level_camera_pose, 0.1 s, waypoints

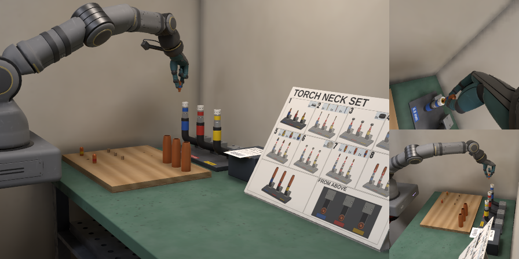R -48 160 1678, -1 100 0, 55 0 83, 1, tips 13 29 104, 13 48 105, 6 37 53. Base. Camera 396, 0 18 98, 100 -1 0
R488540669499600500555500583001t500500500i500500500m500500500 B500500500

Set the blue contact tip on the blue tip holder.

R493546672500600500555499583000t501511497i502490496
